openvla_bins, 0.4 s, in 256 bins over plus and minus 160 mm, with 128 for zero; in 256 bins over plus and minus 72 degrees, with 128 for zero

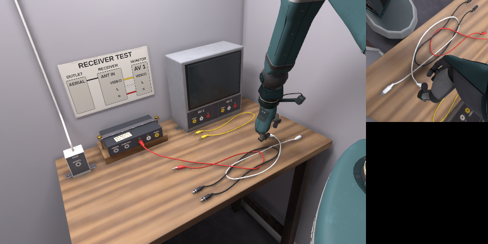R 323 33 898, 54 34 77, -60 79 7, 12, tips 17 28 107, 17 67 108, 7 43 75. Camera 568, -8 -85 -52

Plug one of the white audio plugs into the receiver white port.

136 130 126 150 179 185 33 128 128 128 128 128 128 128 128 128
